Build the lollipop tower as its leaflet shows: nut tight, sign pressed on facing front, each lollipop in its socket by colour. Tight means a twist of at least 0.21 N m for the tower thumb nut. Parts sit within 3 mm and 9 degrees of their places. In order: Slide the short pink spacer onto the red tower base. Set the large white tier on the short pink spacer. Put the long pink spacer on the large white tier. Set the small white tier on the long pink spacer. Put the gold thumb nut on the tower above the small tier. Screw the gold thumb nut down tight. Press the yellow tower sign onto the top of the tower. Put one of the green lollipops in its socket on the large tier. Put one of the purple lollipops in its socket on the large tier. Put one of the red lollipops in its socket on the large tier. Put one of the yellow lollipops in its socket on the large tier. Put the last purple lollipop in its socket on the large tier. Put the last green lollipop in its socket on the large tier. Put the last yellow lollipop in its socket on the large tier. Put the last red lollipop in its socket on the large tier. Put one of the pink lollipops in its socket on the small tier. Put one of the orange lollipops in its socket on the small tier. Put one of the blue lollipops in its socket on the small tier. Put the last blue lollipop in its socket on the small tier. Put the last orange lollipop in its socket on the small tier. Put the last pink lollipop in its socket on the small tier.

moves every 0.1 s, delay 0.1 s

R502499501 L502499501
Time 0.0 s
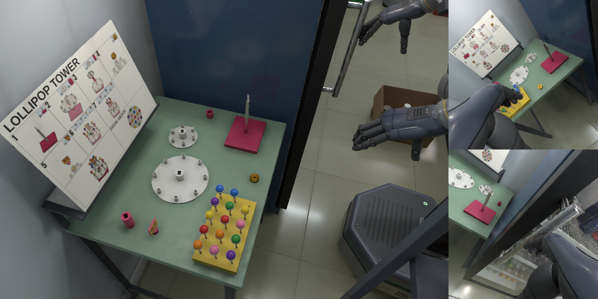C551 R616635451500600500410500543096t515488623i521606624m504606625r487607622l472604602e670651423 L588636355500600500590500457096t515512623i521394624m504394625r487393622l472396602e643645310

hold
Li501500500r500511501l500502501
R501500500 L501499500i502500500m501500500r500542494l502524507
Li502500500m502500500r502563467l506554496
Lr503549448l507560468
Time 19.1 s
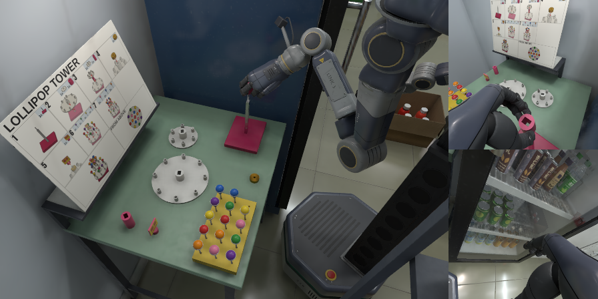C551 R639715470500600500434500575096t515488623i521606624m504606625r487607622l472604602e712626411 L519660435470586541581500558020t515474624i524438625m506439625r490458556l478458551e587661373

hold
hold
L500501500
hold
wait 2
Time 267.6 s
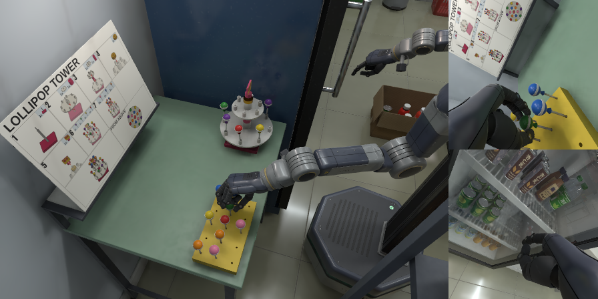C551 R646704504511598517415500553000t533578595i529610622m506540564r490537559l478538555e738639461 L503697355465587467592526470019t515471625i524436626m507437626r490460566l479461559e619672375

Lt501489496i499504498m499505497r500500497l500500498
L501499500t502484495i499506498m499507497
L501495500r500500497l501500497
L501491499t501486496i499507498r500500497
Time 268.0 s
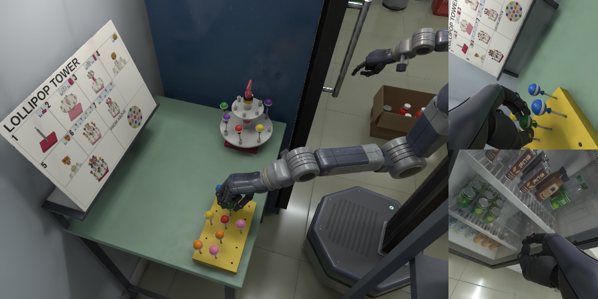C551 R646704504511598517415500553000t533578595i529610622m506540564r490537559l478538555e738639461 L504697355465587467592525470017t515469624i524436625m506437625r490460563l479461557e619672375

L500483499l501499498
L502478501500502500500t500487496m500508497r500500497l500500498
L509478506500508500500
L517481512500514500500r500499497l500500498
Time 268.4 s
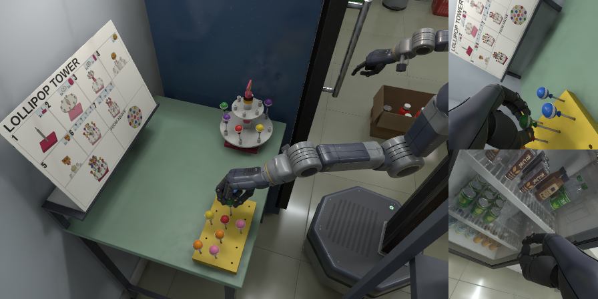C551 R646704504511598517415500553000t533578595i529610622m506540564r490537559l478538555e738639461 L504689355464587468591526467017t515468624i524436625m506437625r490460560l479460555e619672376

L528482523500520501500
L535482533501525501500r500499498l500499498
L536484540501526500500
L534487544500524500500
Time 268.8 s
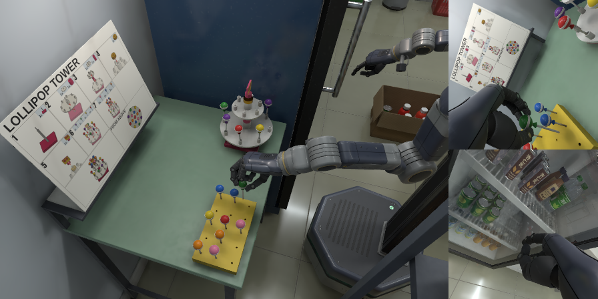C551 R647704504511598517415500553000t533578595i529610622m506540564r490537559l478538555e738639461 L516681368454587481575527440017t515468624i524437625m506437625r490459557l478460552e628673370

L531490547500523500500r500499499l500499499
L528492549501522500500
L524494551501521500500
L522495552501520500500r499498499
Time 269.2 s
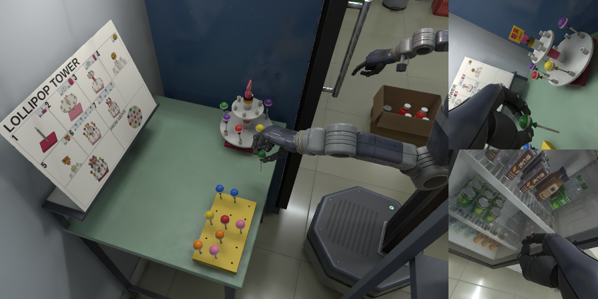C551 R647704504511598517415500553000t533578595i529610622m506540564r490537559l478538555e738639461 L530676393450586500547527416017t515468624i524437625m506437625r490458556l478459551e634673366

L519496552501519500500
L516498553501518500500
L513500554501518500500
L510501551501517500500
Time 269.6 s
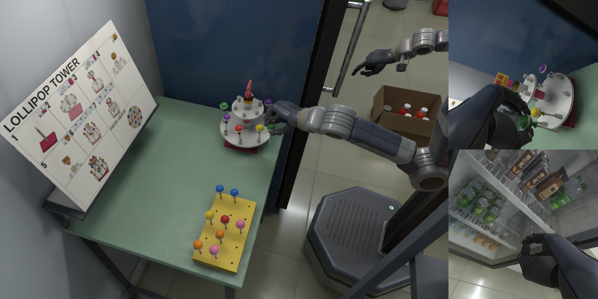C551 R647704504511598517415500553000t533578595i529610622m506540564r490537559l478538555e738639461 L537676414451586513525528407017t515468624i524437625m506437625r490457556l478458551e630673367

L506503540501514500500
L503504527501510500500
L502503513501505500500
L501501503500502500500
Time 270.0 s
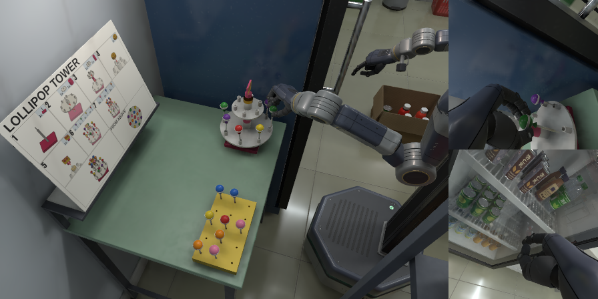C551 R646704504511598517415500553000t533578595i529610622m506540564r490537559l478538555e738639461 L539677431454586522507528404017t515468624i524437625m506437625r490457556l478458551e626673371

hold
hold
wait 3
L500500498
hold
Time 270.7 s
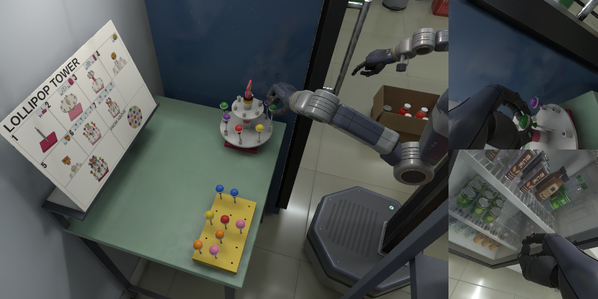C551 R647704504511598517415500553000t533578595i529610622m506540564r490537559l478538555e738639461 L539677431455586522506528404017t515468624i524437625m506437625r490457556l478458551e625673371

hold
hold
L501500499502500501500
L502502498504500501500
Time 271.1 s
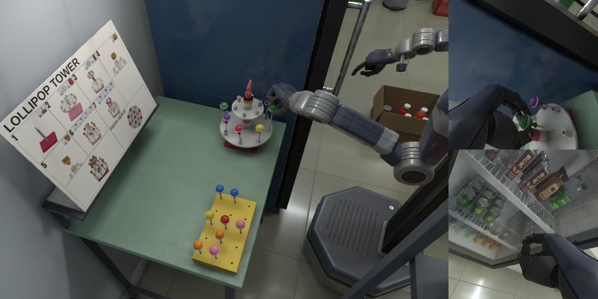C551 R646704504511598517415500553000t533578595i529610622m506540564r490537559l478538555e738639461 L539678431454586523506529405017t515468624i524437625m506437625r490457556l478458551e626673371

L503504496505500501500
L502505497
L501505498
L499504500
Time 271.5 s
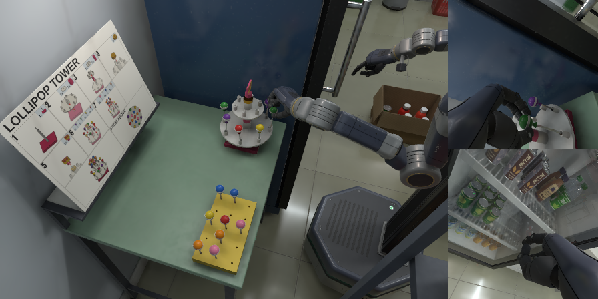C551 R647704504511598517415500553000t533578595i529610622m506540564r490537559l478538555e738639461 L539680430453584527506533406017t515468624i524437625m506437625r490457556l478458551e629673368

L498504502t499487496
L498504502
L500504500
L502505498
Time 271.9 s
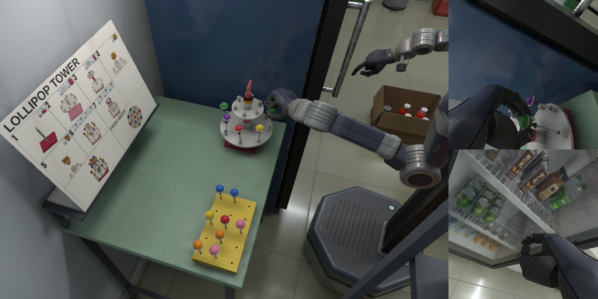C551 R646704504511598517415500553000t533578595i529610622m506540564r490537559l478538555e738639461 L539682430454584527506533406016t514468624i524437625m506437625r490457556l478458551e628673368

L502505498
L501505499
L501506499
L501505499t501488496
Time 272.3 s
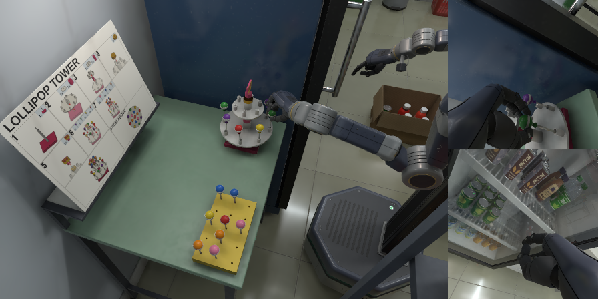C551 R647704504511598517415500553000t533578595i529610622m506540564r490537559l478538555e738639461 L539684430453584527506533406016t514468624i524437625m506437625r490457556l478458551e630673368

L501503499
hold
hold
Lt501489497m500507497
L500499499t500495499i499502499m500503499
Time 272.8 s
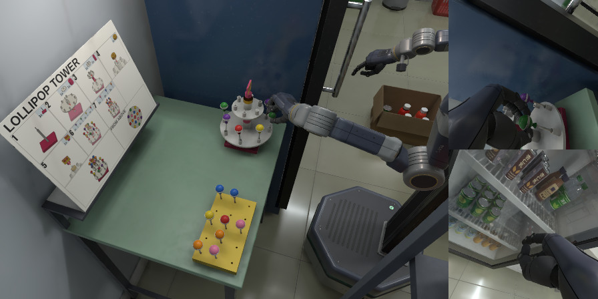C551 R647704504511598517415500553000t533578595i529610622m506540564r490537559l478538555e738639461 L539685430453584527506533406017t514469624i524437625m506437625r490457556l478458551e630673367

Lt500501500i500499500m500499500
Lt500502500i500498500m500498500
Lt500503500i500497500m500497500
Lt500503500i500496500m500496500
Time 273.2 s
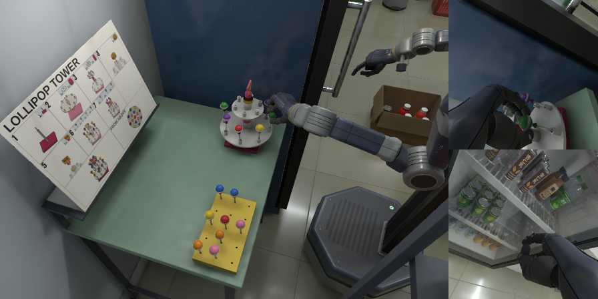C551 R647704504511598517415500553000t533578595i529610622m506540564r490537559l478538555e738639461 L539685430453584527506533406023t514472624i524434625m506434625r490457556l478458551e630673367

Lt500505500i500495500m500494500r500502504l500501502
Lt501504500r500501503l501503503
Lt501503500i500497500r500502507l501502505
Lr500500504l501501503
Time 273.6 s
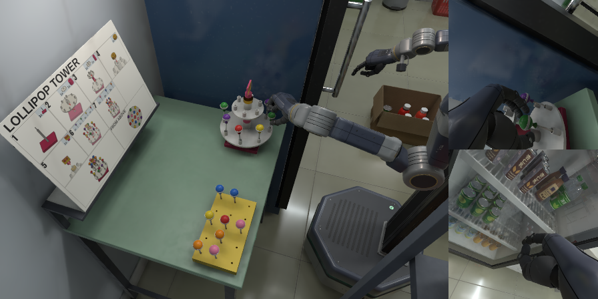C551 R647704504511598517415500553000t533578595i529610622m506540564r490537559l478538555e738639461 L539685430453584527506533406032t514476624i524430625m506429625r490459560l478461555e630673367

Lr500500504
Lt500501501r500500502l500500502
L501498499r500500502
L501496498r500500502
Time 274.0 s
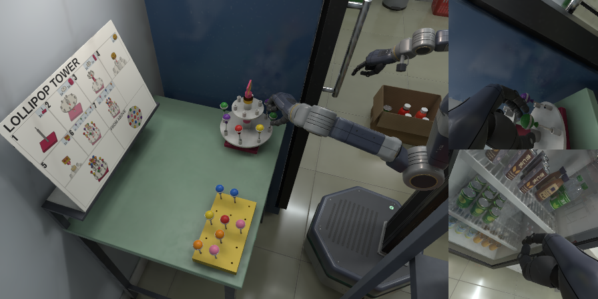C551 R647704504511598517415500553000t533578595i529610622m506540564r490537559l478538555e738639461 L539685430453584527506533406034t514478625i524429625m506429625r490459564l478461558e630673367

L500493497l501500502
L500488495r500501501
L500484493
L494484485498499499500
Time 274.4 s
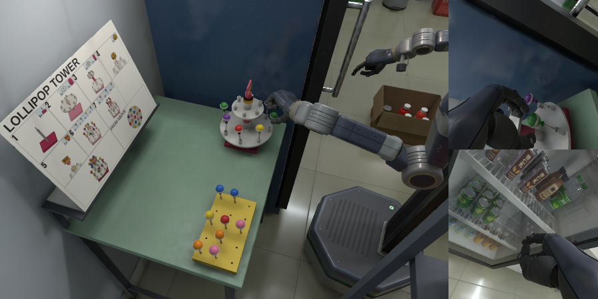C551 R647704504511598517415500553000t533578595i529610622m506540564r490537559l478538555e738639461 L539680428453584527506533406034t514478625i524429625m506429625r490459566l479461559e629673368

L486487475495499498500
L478491464493499497500
L471494455492498496500e465495523
L468496450492498496500e459492522
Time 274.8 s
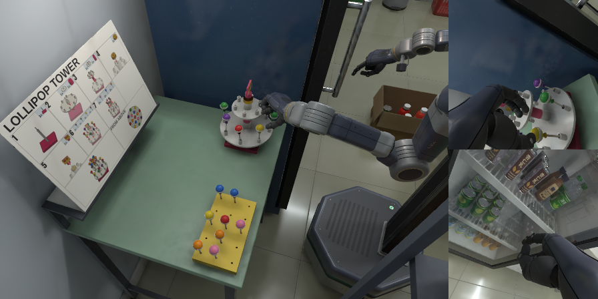C551 R647704504511598517415500553000t533578595i529610622m506540564r490537559l478538555e738639461 L530676413456588518509524403034t515478625i524429625m506429625r490460566l479461560e617672376

L468498450491498496500
L467500449490498495500
L467502450490498495500
L468505450490497495500
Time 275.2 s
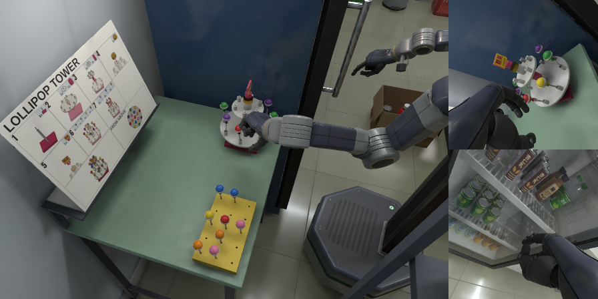C551 R646704504511598517415500553000t533578595i529610622m506540564r490537559l478538555e738639461 L515676390463593504513510401034t514478625i524429625m506429625r490460566l479461560e597666380

L468507451489496495500
L467509452488496494500
L467512453488496494500
L467515454488496494500
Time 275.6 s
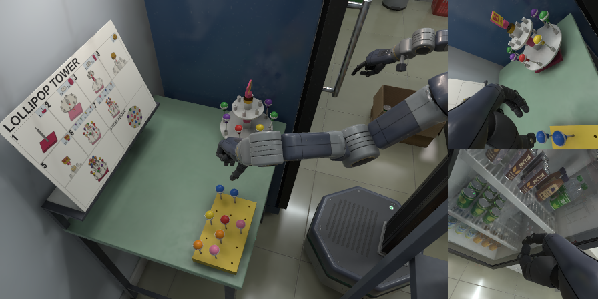C551 R646704504511598517415500553000t533578595i529610622m506540564r490537559l478538555e738639461 L501681368472595487518492402034t514478625i524429625m506429625r490460566l479461560e581657373

L467518456487495493500
L473518465487495493500
L481517476489496494500
L490511488493497497500
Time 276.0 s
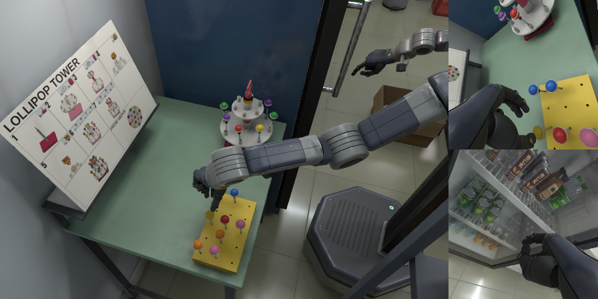C551 R646704504511598517415500553000t533578595i529610622m506540564r490537559l478538555e738639461 L489689351485594468522472407034t514478625i524429625m506429625r490460566l479461560e569647365

hold
L501500501
hold
hold
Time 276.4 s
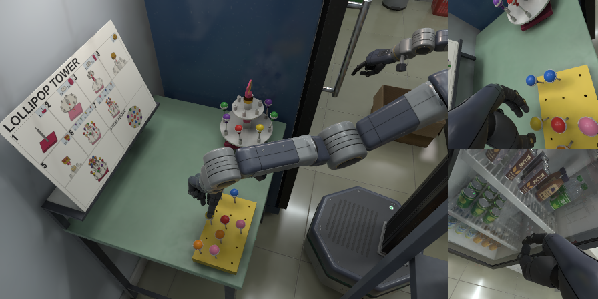C551 R646704504511598517415500553000t533578595i529610622m506540564r490537559l478538555e738639461 L488690350486593466523470408034t514478625i524429625m506429625r490460566l479461560e569646365

hold
L501499501
L501499502
hold
hold
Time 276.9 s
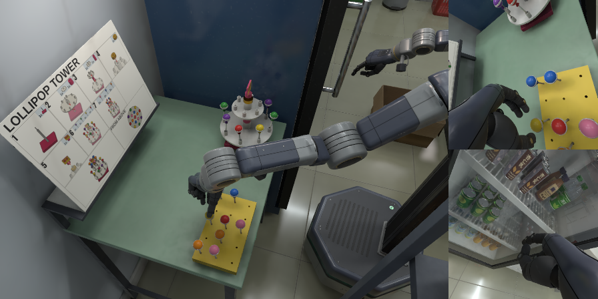C551 R646704504511598517415500553000t533578595i529610622m506540564r490537559l478538555e738639461 L488690350486593466523470408034t515478625i524429625m506429625r490460566l479461560e569646365

hold
L503510495499500500500t501493500i500505501m500507500
L504519491i500510501m500510500
L503515493t500493500i500510500m500505500
L502507497i500504500m500502500
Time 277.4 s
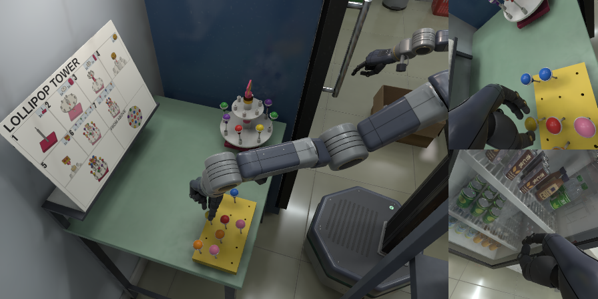C551 R646704504511598517415500553000t533578595i529610622m506540564r490537559l478538555e738639461 L489696348486593465523469408020t515472625i524437626m506437625r490460566l479461560e570647364

L502503499t501493498i499501499m500502499
Lt502487496i499503498m500505498r500500497l500500498
Lt502483494i499506497m500508496l501500497
Lt501485496i499507498r500500497
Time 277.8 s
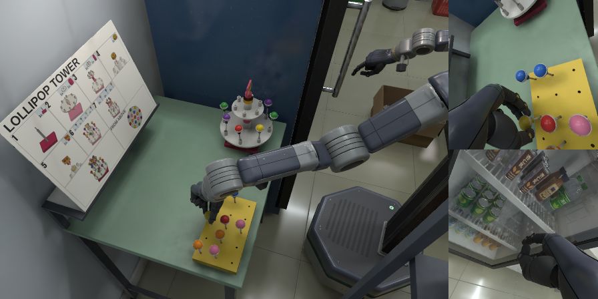C551 R646704504511598517415500553000t533578595i529610622m506540564r490537559l478538555e738639461 L489697347486593465523469408018t516469624i524437625m506436625r490460564l479461558e570648364

Lt500486496i499508498m500509496r500500497l501499497
hold
L501495500t500491497i499504499m500507498r500500497l500500498
L501490500r500499497l500500498
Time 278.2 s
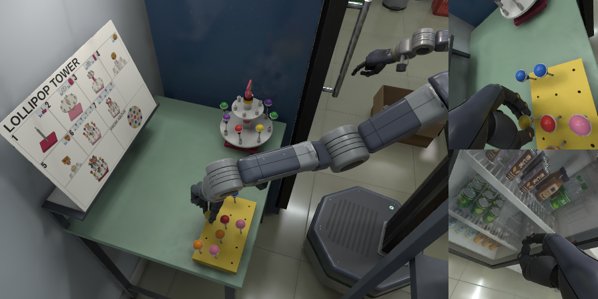C551 R646704504511598517415500553000t533578595i529610622m506540564r490537559l478538555e738639461 L489696347486593465523469408017t516469624i524438625m507436625r490460560l479460555e570648364

L500483501t500490497l500500498
L500478502r500499497l500499498
L500477510
L500479520500501500500
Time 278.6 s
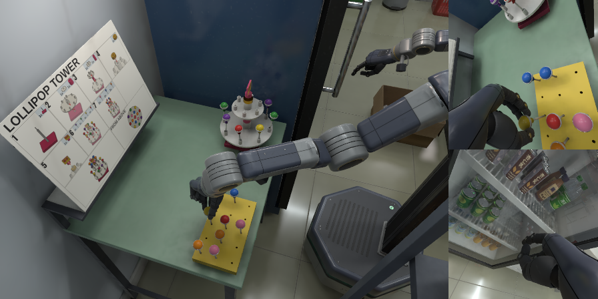C551 R646704504511598518415500553000t533578595i529610622m506540564r490537559l478538555e738639461 L489689348486593465523469408017t516470624i523438625m507437625r490459557l479460552e569646365

L499477534r500499499l500499499e498497519
R501500500 L499474546500501500500e497495525
L500473552500502500500
L500474553500502501500
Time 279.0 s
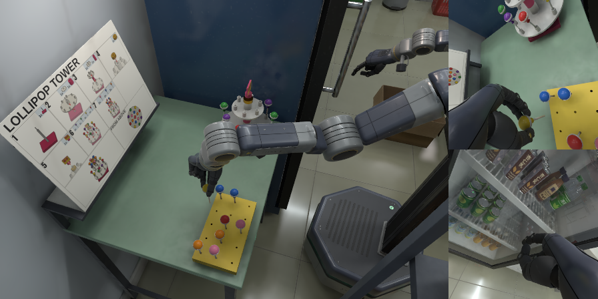C551 R646704504511598518415500553000t533578595i529610622m506540564r490537559l478538555e738639461 L488679365485593465522469407017t516470624i523438625m507437625r490458556l478459551e568645374

L501475553500502501500
L502477554500502500500
L503478554500502500500
L505479554500503500500
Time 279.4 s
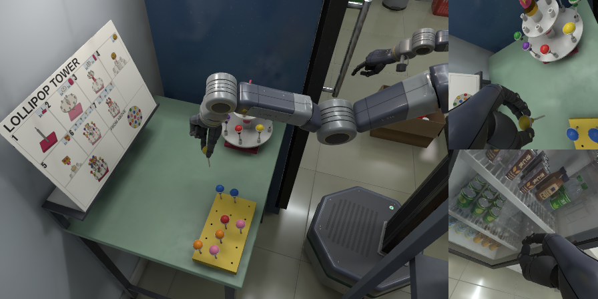C551 R646704504511598517415500553000t533578595i529610622m506540564r490537559l478538555e738639461 L488668389483592465519469407017t516470624i523438625m507437625r490458556l478459551e567641384

L506480555500503500500
L508482555500503501500
L510484555500504501500
L512486555501504501500
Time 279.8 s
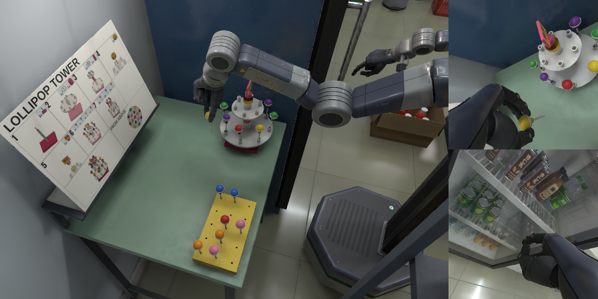C551 R646704504511598517415500553000t533578595i529610622m506540564r490537559l478538555e738639461 L491660414481592466515468406017t516470624i523438625m507437625r490458556l478459551e568636395

L515490555501505501500
L518495555500506501500
L522502552500508501500
L526510548501510501500e516503520
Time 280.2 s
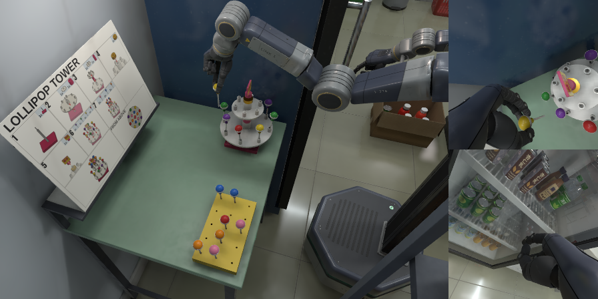C551 R646704504511598517415500553000t533578595i529610622m506540564r490537559l478538555e738639461 L497657439477592467507468406017t516470624i523438625m507437625r490458556l478459551e571633404

L528524538501511502500
L527535527500511502500
L518535513500509501500
L509528504501506501500
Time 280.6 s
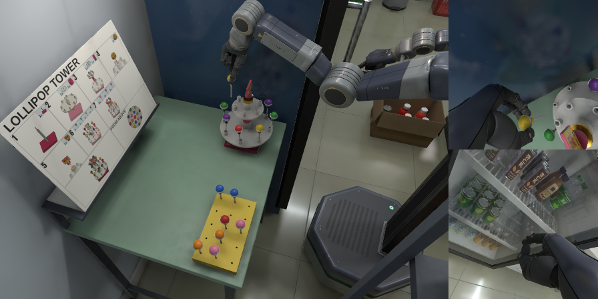C551 R647704504511598517415500553000t533578595i529610622m506540564r490537559l478538555e738639461 L509670455469591472491468406017t516470624i523438625m507437625r490458556l478459551e579640408

L504516500t499490497i500503499m499507497r499499499
hold
hold
hold
